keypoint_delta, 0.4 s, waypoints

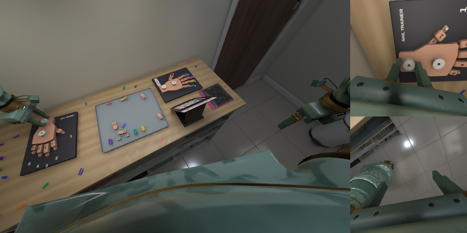R 477 415 206, 0 100 0, 98 0 21, 110. L -635 500 261, 0 100 0, 9 0 -100, 34. Base. Camera 548, 0 87 49, 100 0 0

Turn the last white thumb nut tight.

R500500500 L500500500534500515468500484 B500500500
